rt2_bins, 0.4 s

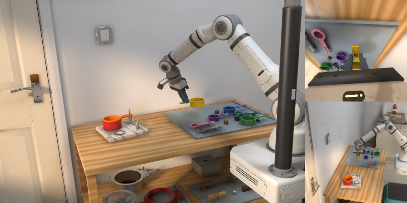R 612 170 116, 5 -42 -90, 99 12 0, 19. Base. Camera -833 854 571, 91 -32 -27, -34 -94 -6

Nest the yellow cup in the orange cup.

0 130 150 152 128 128 184 229 128 128 128
